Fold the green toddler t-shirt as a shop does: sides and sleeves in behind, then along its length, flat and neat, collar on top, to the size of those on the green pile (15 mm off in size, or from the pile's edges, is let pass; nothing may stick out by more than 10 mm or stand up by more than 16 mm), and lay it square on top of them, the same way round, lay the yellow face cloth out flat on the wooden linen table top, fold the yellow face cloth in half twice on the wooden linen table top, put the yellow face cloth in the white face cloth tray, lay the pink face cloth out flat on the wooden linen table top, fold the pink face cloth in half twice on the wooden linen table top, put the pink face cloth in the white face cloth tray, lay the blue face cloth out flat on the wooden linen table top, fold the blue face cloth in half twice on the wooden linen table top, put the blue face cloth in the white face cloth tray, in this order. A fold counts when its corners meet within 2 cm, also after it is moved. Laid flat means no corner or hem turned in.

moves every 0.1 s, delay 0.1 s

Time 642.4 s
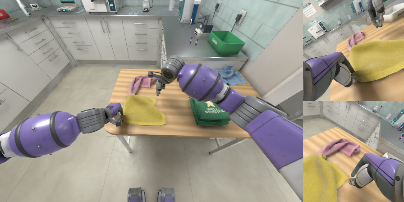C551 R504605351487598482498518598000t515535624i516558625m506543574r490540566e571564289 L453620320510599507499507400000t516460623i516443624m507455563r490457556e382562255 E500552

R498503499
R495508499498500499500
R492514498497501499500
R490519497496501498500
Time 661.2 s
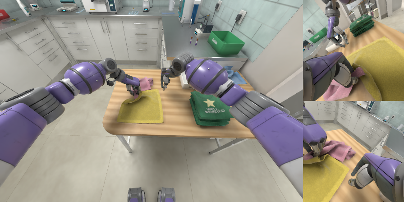C551 R513608364490598483473514595003t515534624i516559625m506543574r490540566e571561290 L469616357501600497403500476000t516463623i516442624m507455563r490456556e413557291 E500552

R503499497501496500500i500501500 L506504493
R502499498501496501500 L506503494
R502500498501497501500 L505503495
R502499498501498501500 L505503495
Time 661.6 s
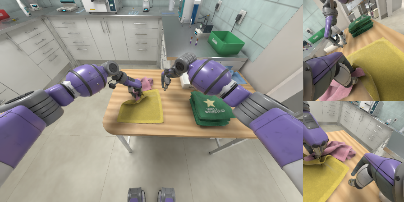C551 R514607363491598484468512594003t515534624i516560625m506543574r490540566e573561290 L471617355501600497403500476000t516463623i516442624m507455563r490456556e413558290 E500552

R502500498501499500500 L504503496
hold
hold
hold
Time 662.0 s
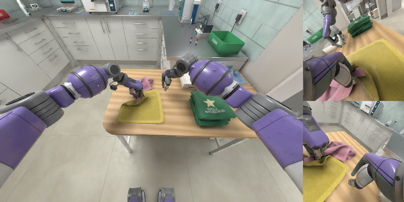C551 R515607363491598485467511594003t515534624i516560625m506543574r490540566e574562289 L473618354501600497403500476000t516463623i516442624m507455563r490456556e413559289 E500552

hold
hold
L500500499
L500499499
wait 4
L498501502
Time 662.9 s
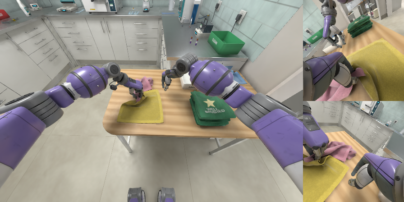C551 R515607363491598485467511594003t515534624i516560625m506543574r490540566e574562289 L473618353501600497403500476000t516463623i516442624m507455563r490456556e412559289 E500552

L496502504
L495503507
L493503508
L492503509
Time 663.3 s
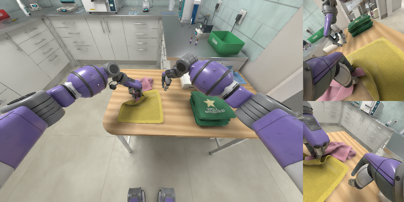C551 R514607363491598485467511594003t515534624i516560625m506543574r490540566e574562289 L471619356501600497403500476000t516463623i516442624m507455563r490456556e414559290 E500552

L491503509
L491502510
L490502511
L489502511
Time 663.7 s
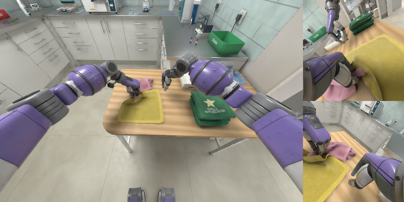C551 R514607363491598485467511594003t515534624i516560625m506543574r490540566e574562289 L467620359501600497403500476000t516463623i516442624m507455563r490456556e416559291 E500552

L489502511
L489501511
L489500511
L489500511
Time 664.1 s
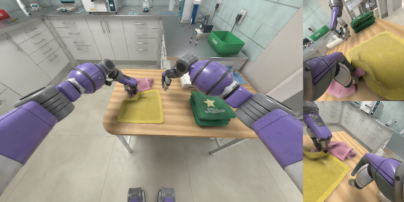C551 R515607363491598485467511594003t515534624i516560625m506543574r490540566e574562289 L462620364501600497403500476000t516463623i516442624m507455563r490456556e421557294 E500552

L490501510
L490501509
L491501508
L492500507
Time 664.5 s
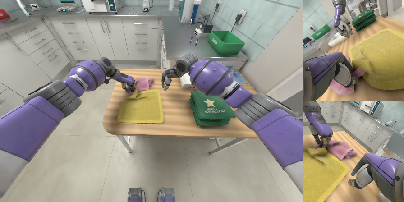C551 R515607363491598485467511594003t515534624i516560625m506543574r490540566e574562289 L459620368501600497403500476000t516463623i516442624m507455563r490456556e425556296 E500552

L494500506
hold
hold
hold
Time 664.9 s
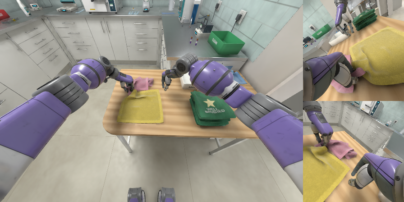C551 R514607363491598485467511594003t515534624i516560625m506543574r490540566e574562289 L457621369501600497403500476000t516463623i516442624m507455563r490456556e431553299 E500552

L496500502500497500500
L493499504500494500500
L491500504500492500500
L491500504500492500500
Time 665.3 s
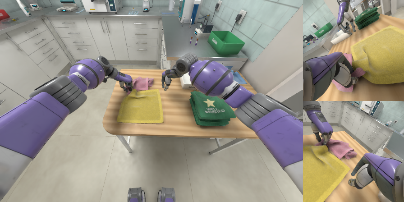C551 R514607363491598485467511594003t515534624i516560625m506543574r490540566e574562289 L455620370501600497404500471000t515463623i516442624m507455563r490456556e430553298 E500552

L491500504500492500500
L492499504500493500500
L491500504500492500500
L491500504500492500500
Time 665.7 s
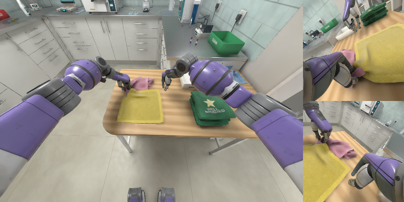C551 R514607363491598485467511594003t515534624i516560625m506543574r490540566e574562289 L451620372502600497409500459000t515463623i516442624m507455563r490456556e425554296 E500552

L491500504500492500500
L492500504500493500500
L495500503500495500500
hold
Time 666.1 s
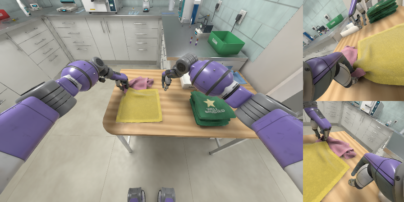C551 R515607363491598485467511594003t515534624i516560625m506543574r490540566e574562289 L448620374502600497413500451000t514463623i516442624m507455563r490456556e422555295 E500552

Lt502493498i501508498m500500502r500501502
Lt501501500i500500499m500501504r500503506
Lt501508501i499494501m500501509r500502506
Lt501509501i499493501m500501506r500502507
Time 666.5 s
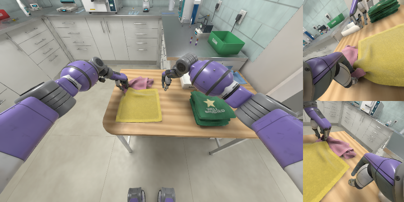C551 R515607363491598485467511594003t515534624i516560625m506543574r490540566e574562289 L448620374502600497413500450001t514464623i516440624m507456566r490459559e422555295 E500552

Lt501508501i499493501r500501505
Lt500503500i500497500m499500502
Li500499500r500500502
Lt500502500i500498500m500500502
Lt500504500i500497500m500500502
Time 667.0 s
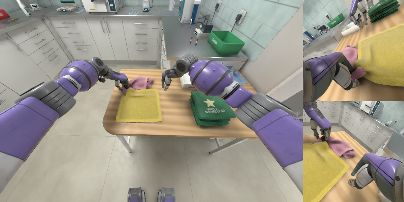C551 R515607363491598485467511594003t515534624i516560625m506543574r490540566e574562289 L448620374502600497413500450013t515472624i515433625m506457572r490460566e422555295 E500552

Lt500503500
hold
L500498500500499500500
L499490498501495499500
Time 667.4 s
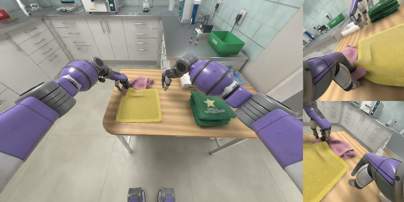C551 R515607363491598485467511594003t515534624i516560625m506543574r490540566e574562289 L448620374502600497413500450017t515475624i515431625m506457574r490460566e422555295 E500552

L497482497501491498500e466497487
L496477495501488496500
L497475495500488496500
L497475495500488496500
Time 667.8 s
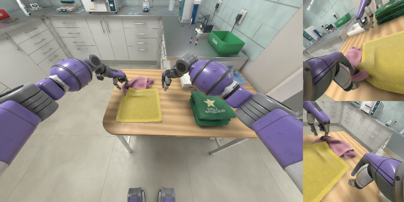C551 R515607363491598485467511594003t515534624i516560625m506543574r490540566e574562289 L447611372506600498422504438017t515475624i515431625m506457574r490460566e408553289 E500552

L497475495501487496500t500499500
L494477489501485496500i500501500
L491479482501483496500t500498500i500502500
L489480477500482496500t500496499i500504499r500500499
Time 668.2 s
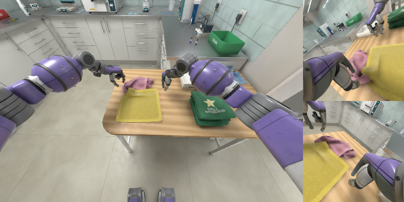C551 R514607363491598485467511594003t515534624i516560625m506543574r490540566e574562289 L445602368511599502436508423015t515474624i515432625m506457574r490460566e396550282 E500552

L490481478500483496500t500499500i500501500r500500499
L494486486500489497500t500497499i500504499
Lt501493499i501507499m500500498r500499498
Lt500502500i500498500m500500501r500500501
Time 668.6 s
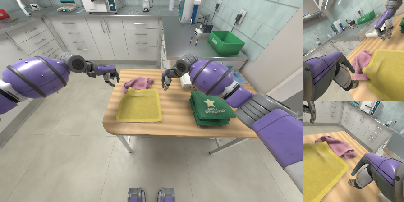C551 R515607363491598485467511594003t515534624i516560625m506543574r490540566e574562289 L442596362514599504450511414011t515472624i516435625m506457574r490460565e388547275 E500552

Lt499503501i499496501
L501500500t499504501i499496501
L503500502498499501500
L507501504497498502500t500499500i500502500
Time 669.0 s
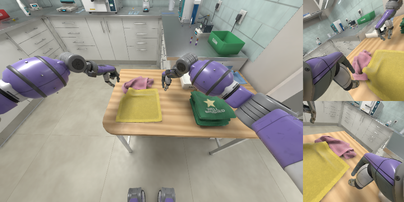C551 R515607363491598485467511594003t515534624i516560625m506543574r490540566e574562289 L442596362514599504450510414013t515473624i515433625m506457575r490460566e388547275 E500552

L510502506495497502500t500496499i500504499m500500499r500500499
L512504506494497502500t500498500i500502500m500499500r500500499
L513505507494497503500t500498500i500502500e515496517
L513506507493496504500t501495499i501506499m500500498r500500498
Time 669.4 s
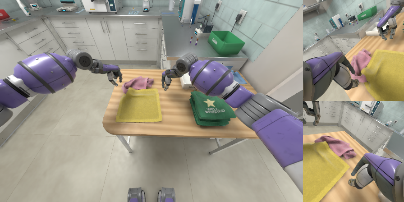C551 R515607363491598485467511594003t515534624i516560625m506543574r490540566e574562289 L446598364511599497453503412010t515471624i515435625m506457574r490460565e392547279 E500552

L512508507493496504500t500498500i500502500m499500500r500500501
L512511507492496504500t500498500i500503500m500500499r500500501
L510514507492496504500t499502501i499499501m500500501
L509515506492495504500t500498501i500503501
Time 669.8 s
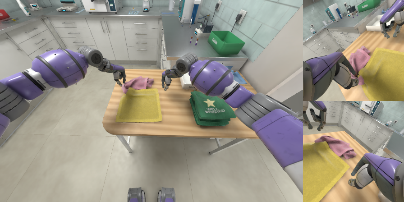C551 R515607363491598485467511594003t515534624i516560625m506543574r490540566e574562289 L451601367506599487458491410006t515468624i516439625m506456573r490460566e399546286 E500552

L507516504492495504500t500500501i500501500
L505516503492496503500t501494499i501507498m500500499r500500499
L503517502494497503500t500498499i500502499m500500501r500500501
L501518501496498502500t500495499i500505499m500500499r500500499
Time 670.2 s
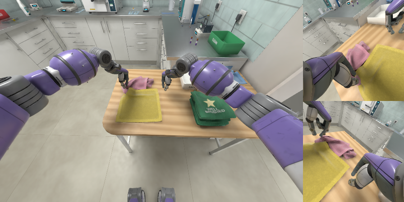C551 R514607363491598485467511594003t515534624i516560625m506543574r490540566e574562289 L454609368502597475465477409000t516465624i516444624m506457574r490460566e410548292 E500552

L500519500t500492498i501508498m500500497r500500497
L500521500t501488496i502512496r500500497
L500520500t499503501i499495501m500500502r500500501
L501517501i499493502m500500502r500500503
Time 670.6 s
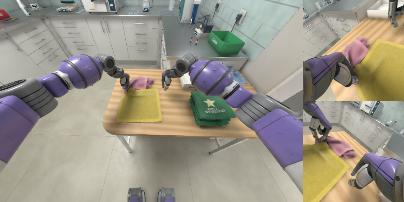C551 R514607363491598485467511594003t515534624i516560625m506543574r490540566e574562289 L454616368502596473466476409000t516460623i517449623m506457571r490460563e412551293 E500552

L500511500t500505502m500500502
Lt500502501i499496502m500500501
Li499495501
Li499495501
L500501500i499494501
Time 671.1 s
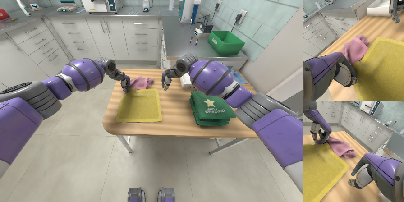C551 R515607363491598485467511594003t515534624i516560625m506543574r490540566e574562289 L454619368502596474466476409000t515465625i516444625m506456574r490460566e413553293 E500552

Li499494502
Li499494502
Li499493502
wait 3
Li499493502
hold
Li499493501
L499501500
L497501501
L494501502
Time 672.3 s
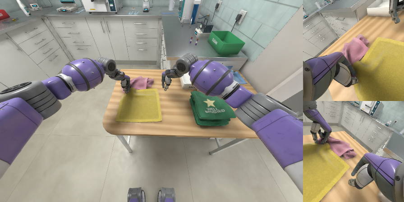C551 R514607363491598485467511594003t515534624i516560625m506543574r490540566e574562289 L453619368502596474466476409001t515465625i516441625m506456574r490460566e413553293 E500552

L492501503
L492501503
L492501503
L492502503i499496501
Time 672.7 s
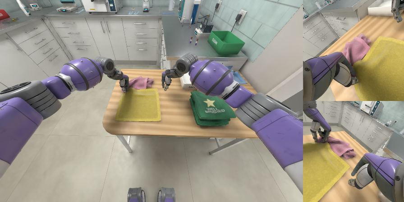C551 R514607363491598485467511594003t515534624i516560625m506543574r490540566e574562289 L451619369502597474466476409002t515465625i516440626m506456574r490460566e413552293 E500552

L492502502i499497501
L492502502
hold
Li499498501
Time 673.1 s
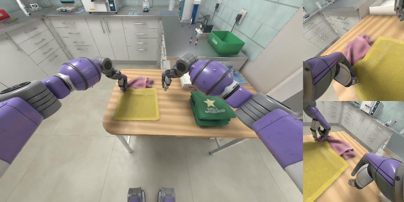C551 R514607363491598485467511594003t515534624i516560625m506543574r490540566e574562289 L449619370502597474466476409002t515465625i516440626m506456574r490460566e413552293 E500552

L498501500
hold
L500499500t500501500i499496500
L499494500
L498487500i499497500
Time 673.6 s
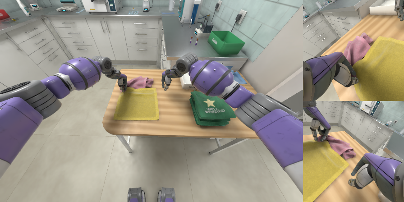C551 R515607363491598485467511594003t515534624i516560625m506543574r490540566e574562289 L449618370502596474466476409003t515466625i515439626m506456574r490460566e413552293 E500552

L498482500501500500500t500504500i499494500
L499481500503502499500t500502500i499497500
L497483500506504499500t500507499i499495499
L494484502508506498500t500502500i500501500
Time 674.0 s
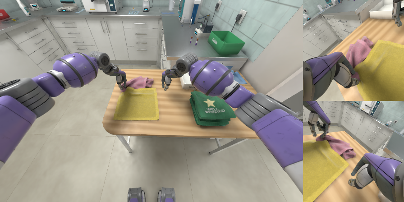C551 R514607363491598485467511594003t515534624i516560625m506543574r490540566e574562289 L448611370502597476464479409007t515468625i515435626m506456574r490460566e410550292 E500552

L492486503508506498500t500507500i500496500
L490488504508506497500t500503500i500498500
L487490505508506497500t500508500i500493500
L486493505507506498500t500501500i500499500
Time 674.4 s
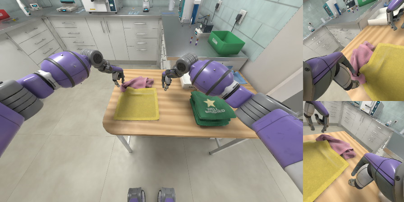C551 R514607363491598485467511594003t515534624i516560625m506543574r490540566e574562289 L444605372504599489455492411016t514475624i515432626m506456574r490460566e403549288 E500552

L487496505506505498500t501505500i500495500
L489498505505503499500t501506500i500494500
L493500503503502499500
L498500501
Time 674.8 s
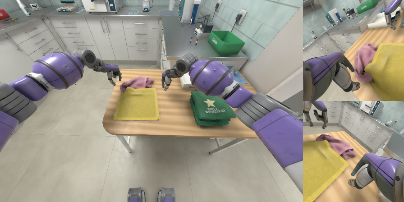C551 R515607363491598485467511594003t515534624i516560625m506543574r490540566e574562289 L439604374505600496450499413026t515481624i515425626m506456574r490460566e401550286 E500552

L500501500500500500500
hold
L500500500
B501500500
B510500500
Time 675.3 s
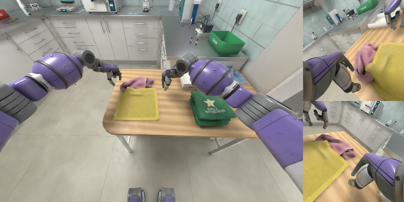C551 R515607363491598485467511594003t515534624i516560625m506543574r490540566e574562289 L439604374505600496450499413028t515483624i515424626m506456574r490460566e401550286 E500552

B525500499
B538500499
B542500499
B534500499
